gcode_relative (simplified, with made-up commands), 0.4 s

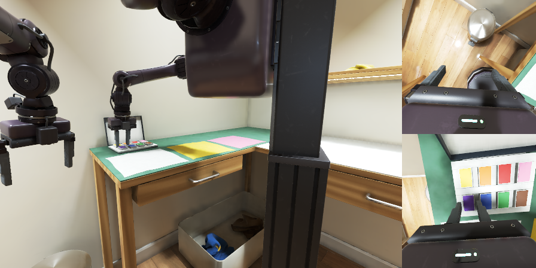R 603 -105 842, 16 -6 -98, -36 -93 0, 35. L 434 281 871, 18 0 -98, 0 -100 0, 110. Base. Camera -93 490 1031, 43 -89 -17, -90 -44 0

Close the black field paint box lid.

T1 G91 G1 X4.0 Y-1.3 Z36.4 A-3.7 B0.3 C6.6 S35.2
